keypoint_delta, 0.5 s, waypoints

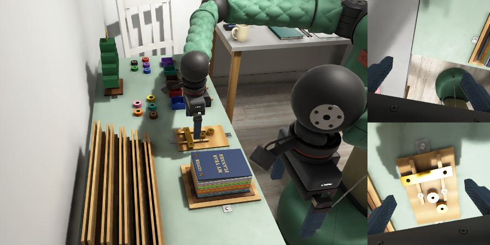R 35 622 777, 0 100 0, -19 0 98, 110. L 188 428 328, 1 100 0, -16 0 99, 110. Camera 684, 1 62 78, 100 -1 0

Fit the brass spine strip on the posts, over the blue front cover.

R488544496 L500499500
